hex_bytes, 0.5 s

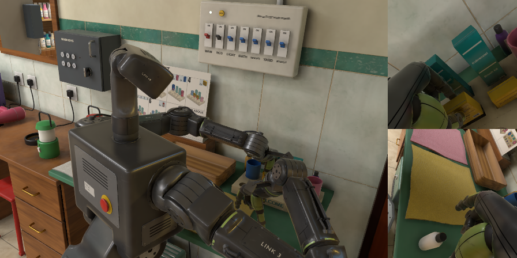R 181 590 782, 0 100 0, -47 0 88, 72, tips 15 -12 123, 15 105 123, 7 43 74, -10 40 66, -21 39 59. L 303 612 1071, 12 97 20, -52 23 -82, 8, tips 16 -30 124, 16 -60 125, 6 -45 62, -10 -43 56, -22 -42 51. Base. Camera 1559, 2 39 92, 100 -4 0

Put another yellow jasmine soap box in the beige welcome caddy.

8007FC80080080080040480080080080080080080080080080080080080080080080580E83D8017657EBFFF800800800800800800800800800800800800800800800800800800
